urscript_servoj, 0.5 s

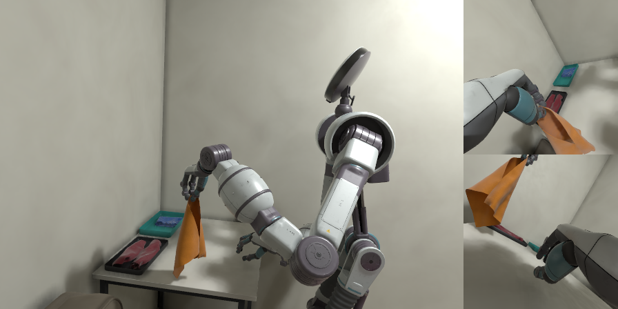R joints 8 16 -65 108 -78 -84 86, 429 46 54, 69 -21 -69, 66 -20 72, 20, tips 21 38 154, 30 78 155, 6 78 154. L joints 33 44 -7 120 -115 75 173, 624 246 357, 19 -17 -97, -73 63 -26, 0, tips 22 -50 152, 30 -68 154, 6 -66 153. Torso joints 552. Base. Camera 293 1400 704, 16 -98 -14, -98 -17 6
servoj([0.1478, 0.2758, -1.1425, 1.8934, -1.3649, -1.4619, 1.5044]) # right
rq_move(212) # right
set_thumb([0.021, 0.038, 0.154]) # right
set_index([0.030, 0.078, 0.155]) # right
set_middle([0.006, 0.078, 0.154]) # right
servoj([0.5725, 0.7667, -0.1232, 2.0980, -2.0032, 1.3047, 3.0114]) # left
rq_move(255) # left
set_thumb([0.022, -0.050, 0.152]) # left
set_index([0.030, -0.068, 0.154]) # left
set_middle([0.006, -0.066, 0.153]) # left
set_torso([0.552])
set_base([0.000, 0.000, 0.0000])

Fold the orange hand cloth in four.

servoj([0.1471, 0.2767, -1.1428, 1.8944, -1.3654, -1.4622, 1.5051]) # right
rq_move(213) # right
set_index([0.030, 0.078, 0.154]) # right
servoj([0.5062, 0.6599, -0.0273, 2.2020, -2.0690, 1.4256, 3.0199]) # left
set_thumb([0.024, -0.068, 0.144]) # left
set_index([0.029, -0.054, 0.148]) # left
set_middle([0.006, -0.062, 0.151]) # left
set_base([0.000, 0.000, 0.0001])
